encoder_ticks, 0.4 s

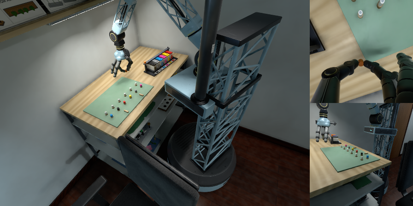R joints -23 37 -2 106 3 36 -64, 660 242 909, 0 2 -100, 11 99 2, 12, tips 0 -20 175, 30 105 171, 0 16 178, -30 105 171. Torso joints 516. Base. Camera -406 684 1606, 60 -38 -70, -61 -79 -9
1789,2468,2031,3258,2082,2460,1315,12,0,-20,175,30,105,171,0,16,178,-30,105,171,516,0,0,2048

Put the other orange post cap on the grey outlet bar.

1881,2434,2022,3304,2089,2453,1209,1,0,-9,171,30,97,176,0,-1,171,-30,96,176,516,0,0,2048
